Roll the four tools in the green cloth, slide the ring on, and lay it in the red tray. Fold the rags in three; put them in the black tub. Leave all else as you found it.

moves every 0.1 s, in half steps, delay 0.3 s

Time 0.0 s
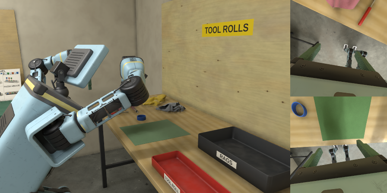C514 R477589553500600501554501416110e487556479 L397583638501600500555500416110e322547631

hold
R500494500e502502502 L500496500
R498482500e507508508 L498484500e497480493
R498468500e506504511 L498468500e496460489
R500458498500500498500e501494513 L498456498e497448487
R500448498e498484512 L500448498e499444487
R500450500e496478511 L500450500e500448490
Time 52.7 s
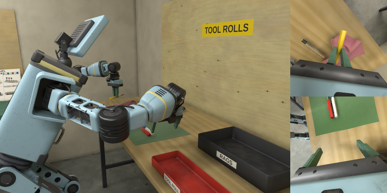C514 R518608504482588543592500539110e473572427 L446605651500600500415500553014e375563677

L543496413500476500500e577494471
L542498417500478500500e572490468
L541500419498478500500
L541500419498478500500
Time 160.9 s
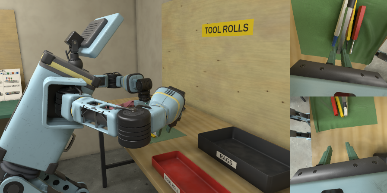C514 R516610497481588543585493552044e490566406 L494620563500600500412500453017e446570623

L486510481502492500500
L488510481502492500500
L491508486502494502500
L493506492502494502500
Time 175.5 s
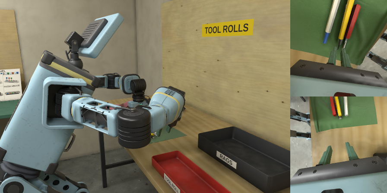C514 R516610497481588543585493552044e490566406 L488620562500600500415500447017e444571625

L534502513500512500500
L532502513500512500500
L528502512500512500500
L522502511500510500500
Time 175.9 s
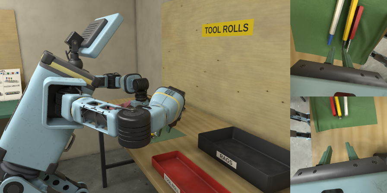C514 R516610497481588543585493552044e490566406 L493620564500600500412500452023e445571624

L515510507500506500500
L509516504500504500503
L506518501500504498500
L504516501
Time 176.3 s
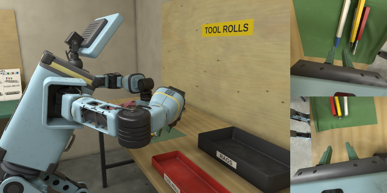C514 R516610497481588543585493552044e490566406 L499620566500600500409500459023e446571622

L500512500500502500500
hold
hold
hold
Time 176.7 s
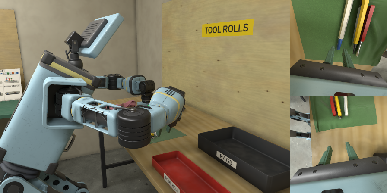C514 R516610497481588543585493552044e490566406 L500624566500600500408500461026e446573622

L500504500
L500512500
L500520500
L500522500
L500518500
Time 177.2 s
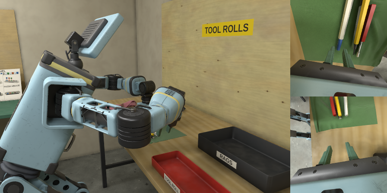C514 R516610497481588543585493552044e490566406 L500625566500600500408500462026e446574622

L500514500
hold
hold
L500500500
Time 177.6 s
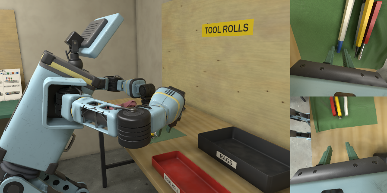C514 R516610497481588543585493552044e490566406 L500629567500600500408500462026e446576622

hold
L500500500500500500496
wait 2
L500500500500500500496
hold
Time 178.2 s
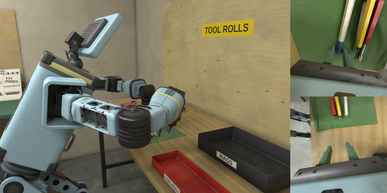C514 R516610497481588543585493552044e490566406 L500630567500600500408500462022e446576622

L500500500500500500496
hold
L500500500500500500497
hold
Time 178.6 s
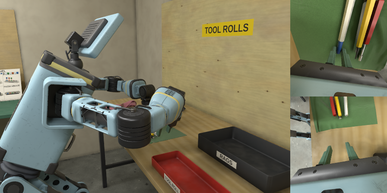C514 R516610497481588543585493552044e490566406 L500630567500600500408500462014e446576622

L500500500500500500497
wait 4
L500494500
L500484502e502484502
L498474502500498500500
L498470500
L498472500
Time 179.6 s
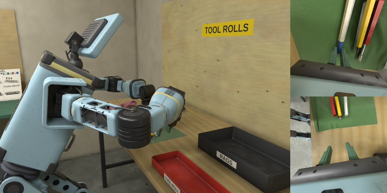C514 R516610497481588543585493552044e490566406 L500628567500600500408500462012e446575622

L498476500
L492482498500498500500
L486488497
L478492496500496500500
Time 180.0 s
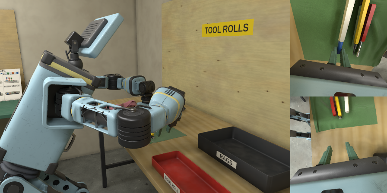C514 R516610497481588543585493552044e490566406 L499623567500600500408500461012e446571622

L471492494500494500500
L465492493500492500500
L465494493500492500500
L467496493500494502500
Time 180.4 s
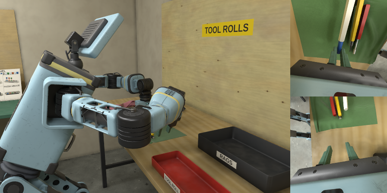C514 R516610497481588543585493552044e490566406 L496620566500600500409500459012e445571624

L471498494500494502500
L477502495500494500500
L480506496500496500500
L482510496500496502500
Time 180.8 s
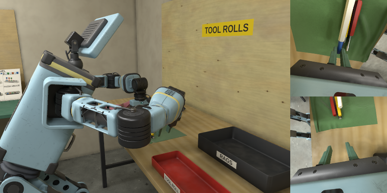C514 R516610497481588543585493552044e490566406 L488619564500600500411500454012e443571627

L482512496500496500500e494500507
L484512497500496500500
L486512497500496500500
L490512498
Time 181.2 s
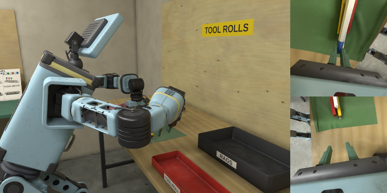C514 R516610497481588543585493552044e490566406 L484621564500600500413500451012e442572628

L494508499500498500500
hold
hold
hold
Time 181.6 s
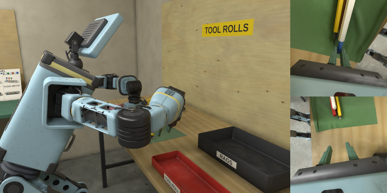C514 R516610497481588543585493552044e490566406 L481623563500600500414500449012e441573628

L500502500
L498504500
L498506500
hold
L500502500
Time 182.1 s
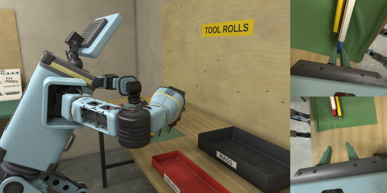C514 R516610497481588543585493552044e490566406 L481624563500600500414500448012e441574629

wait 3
L500502500
hold
L500502500
L500502500
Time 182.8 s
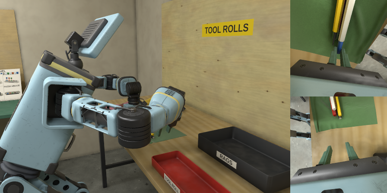C514 R516610497481588543585493552044e490566406 L481624563500600500414500448012e441574629

L500504500
hold
L500502500
L500502500
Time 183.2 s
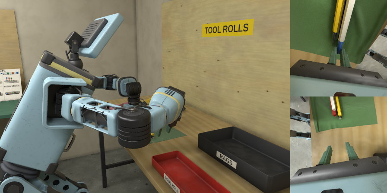C514 R516610497481588543585493552044e490566406 L481625563500600500414500448012e441574629

L500504500
hold
L500502500
L500500500
hold
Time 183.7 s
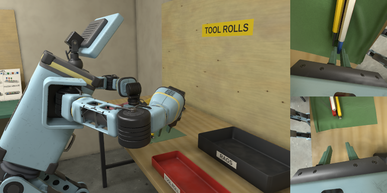C514 R516610497481588543585493552044e490566406 L481626563500600500414500448012e441575628

hold
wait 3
L500500500500500500507
hold
L498500500
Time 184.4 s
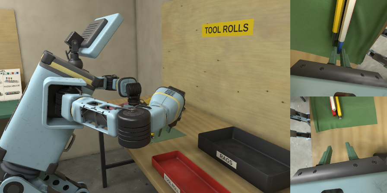C514 R516610497481588543585493552044e490566406 L481626563500600500414500448012e441575628

hold
hold
hold
R496502501496500499500 L500494500
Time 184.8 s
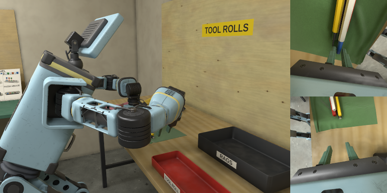C514 R516610497481588543585493552044e490566406 L481626563500600500414500448019e441575629

R491504504492500498496 L500486500
R484506509488500498500 L500476500
R477508512487500495500 L500472500
R470510514487500495500 L500474500
R468512516486500497496 L498480502500498500504
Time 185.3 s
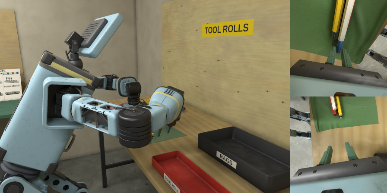C514 R515611498482590539585494552040e491566407 L481624563500600500414500448019e441573629

R463514519484500497500 L492488500
R463514521485500495500 L485494501500500500504
R463514523485500495500 L476498499
R463514521487500495496 L466498497500500500503
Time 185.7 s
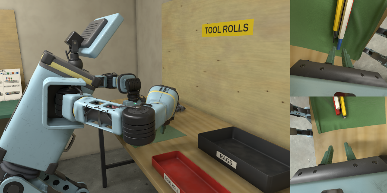C514 R507614501485595528585498553036e495566412 L480619563500600500415500447023e441571629

R465514519487500495500 L464498497
R470514518487500495500 L466500497
R474516519489500494500 L471504494
R474518517489500494500e519496539 L473508492
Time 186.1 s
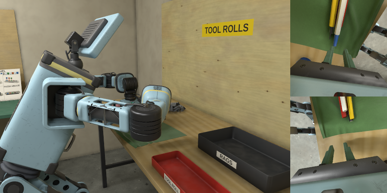C514 R501616505489598519585500553032e500567419 L475618563500600500415500448030e439572631

R474520517489500494500 L473512490
R476520517489500494500 L475516493
R478522518489500494500 L477518493
R480520516489500494500 L479518492
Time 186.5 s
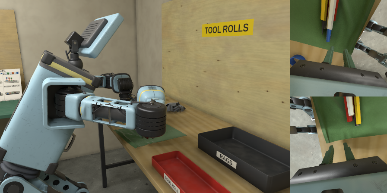C514 R494620510494599509585500553032e504566428 L467620561500600500415500448030e438573632

R485514511491500494500 L485516493
R491508506495500497500 L491510496
hold
R498502500
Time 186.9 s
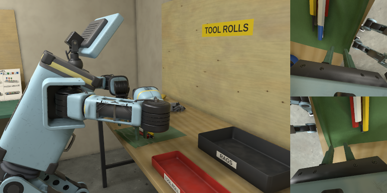C514 R490624513498600502585501553032e507568437 L463623560500600500415500448030e438576632

R500500500500500500500 L500500500
R500500500
R500500500 L500502500
R496504497 L498504498
R493508496500500500497 L496508497
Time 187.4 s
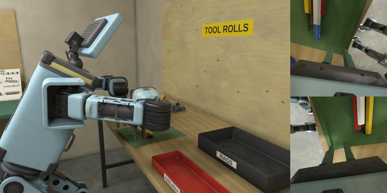C514 R490625513499600500585501553032e508568438 L463624559500600500415500448030e438576632

R489512494 L495512497
R486516491 L493516496e500502500
R486518491 L491518494
R486516491 L491516494
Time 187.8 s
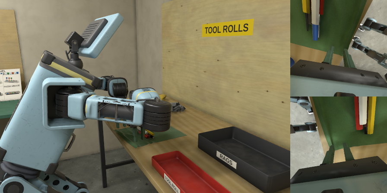C514 R488627513500600500585501553029e507569438 L462626559500600500415500448030e438577632

R488512491 L493512494
R491510494 L496510497
hold
hold
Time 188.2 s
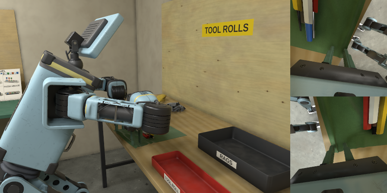C514 R485630511500600500585500553029e507571437 L460629558500600500415500448030e438578631

hold
R500500500 L500500500
R500502500 L500502500
R500504500 L498504500
R500506500 L500504500
L500504500
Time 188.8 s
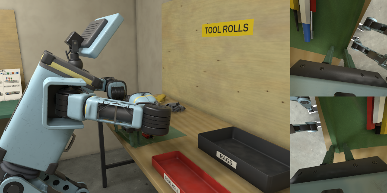C514 R485631510500600500585500553029e507571437 L460630558500600500415500448030e438579631

R500504500 L500504500
L500506500500498500497
L500506500500498500496
R500506500500500500492 L500506500500500500495
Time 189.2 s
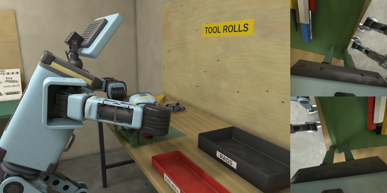C514 R485631510500600500585500553029e507572437 L460631558500600500415500448030e438579631

R500504500 L500504500
hold
R502504500500500500503
R502504500500500500497 L502504500500500500495
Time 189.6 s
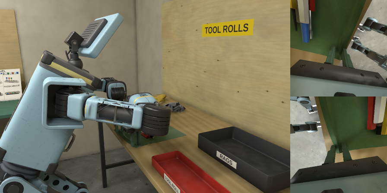C514 R484631510500600500585500553021e507572437 L460631558500600500415500447022e438579631

R502504502 L504504503
R504504503500500500494 L504504503500500500496
R505504503 L504504503
R505502503500500500496 L505504503500500500496
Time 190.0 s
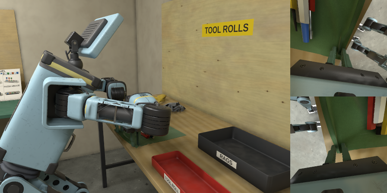C514 R485631511500600500585501553014e507572437 L460631558500600500415500447014e438579631

R505504503
R506504501500500500497 L505504505500500500497
R506504501 L505504505
L505504503500500500495
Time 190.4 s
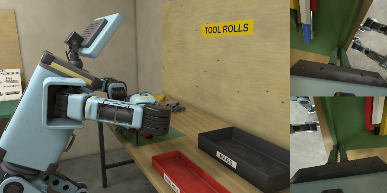C514 R485631511500600499585501553009e507572437 L461631558500600500415500447010e437579631

R505504503 L505504503
R505504503 L505504505
R505504503 L505504505
hold
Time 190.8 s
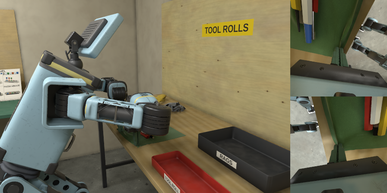C514 R486631511500600499585501553003e507572437 L462631559500600500415500448002e437579632

R504504501 L504506503
hold
L502504502
hold
hold
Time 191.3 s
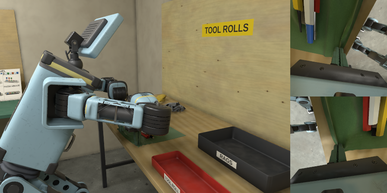C514 R487631512500600499585501553003e507572438 L462631559500600500415500448002e437579632

R502502500
R502500500502502498500 L502502502
R504494501 L502496502502498500500
R504486501500500500500 L502488502
R504476501 L504480503
R504470503 L504474503
R507468506 L507472506
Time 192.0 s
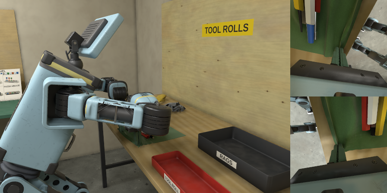C514 R487630512500600500585500552003e507571437 L462630559500600500415500447002e437578632

R511468508 L509470506
R516466510 L514470509
R520466510 L516470510
R522466513 L518472512
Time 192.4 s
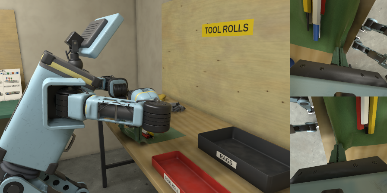C514 R488624513500600500585500553003e507568438 L463624560500600500415500447002e438575632

R523470515 L521474515
R525474517 L525476515
R527480518 L525482515
R531488519498500502500 L527490516500500502500
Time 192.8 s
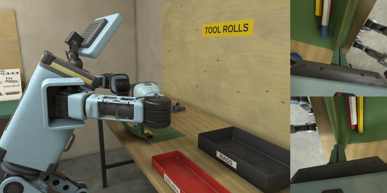C514 R493616516500600500585500553003e508564440 L468617563500600500415500447002e438571633

R533494519497500504500e504490521 L529496518497500504500
R532498521496500507500 L529498518494500507500
R532500521494500507500 L529500518494500509500
R531506519494500507500 L527504518496500509500
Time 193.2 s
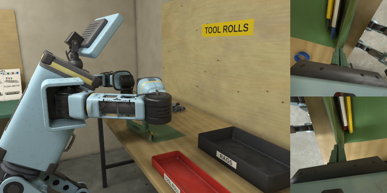C514 R500613520498600499585502553003e509562444 L474614566498600499415498447002e437570633

R529508516494500507500 L525508515496500507500
R525514515494500507500 L522512513494500507500
R523516515494500507500 L520514512494500507500
R520520512496500509500 L518516512494500507500
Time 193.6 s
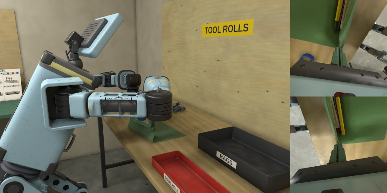C514 R506613524493600495585509552003e510563450 L479615570492600496416491447002e438571633

R516522511496500509500 L514518509494500509500
R513524507494500507500 L509520506496500509500
R511524506495500505500 L505520505497500505500
R505524503 L504518503
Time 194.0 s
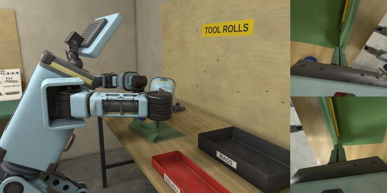C514 R511618527485599491584517552003e510565455 L483618572486599491416483448002e438573632

R500522500 L502516500500500502500e500502500
R498520500 L500516498e502500498
R498520500 L500514500
R498518500 L498514500
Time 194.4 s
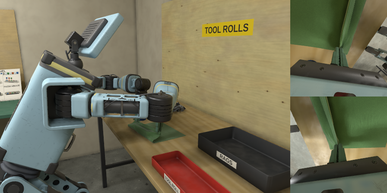C514 R512622528483598489583521551003e510568457 L484622573483598489417480448002e438575632

R498514498e500498500 L498512500
R496512497 L496510497
R496508497 L496506497
hold
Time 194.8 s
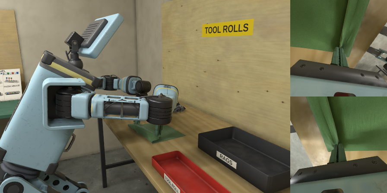C514 R512626527483598489583520551003e510569457 L484625573482598490417479448002e438576632

L500502500
hold
hold
R500504500 L500502500
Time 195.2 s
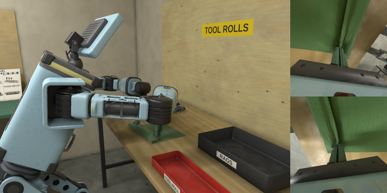C514 R511627527483598489583520551003e510570456 L484626573482598490417480448002e438577632

L500504500
R498506500 L500506500
L500506500
hold
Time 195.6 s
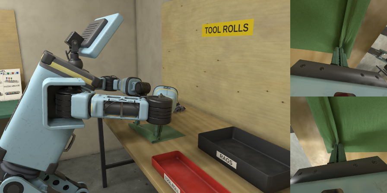C514 R511628527483598489583520551003e510570456 L484627573482598490417479448002e438577631

hold
R500502500
hold
hold
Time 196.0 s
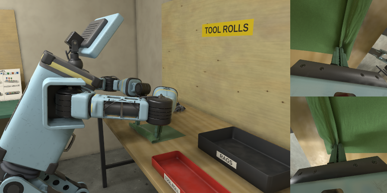C514 R511628527483598489583520551003e510570456 L484628573482598490417479448002e438577631

hold
R500500498500500502514 L500500500500500500514
hold
R500500500500500500500
hold
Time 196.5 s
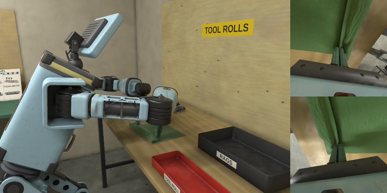C514 R511629527483598489583520551003e510570456 L484628573482598490417479448003e438577631

hold
hold
R502492500500500498500 L502494500500500498500
R505486503501500496504 L504486503503500496504
R505480503503500496500 L505480503503500496500
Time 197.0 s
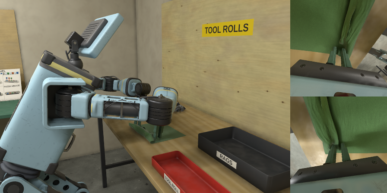C514 R511629527482598489583521551017e510570456 L484628573482598490417479448016e438577631

R504476503505500497512 L505478503503500496511
R501476504507500495500 L502480498501500494500
R495478505507500495509 L501480494500500492510
R486478507509502496500 L502480488499498487500
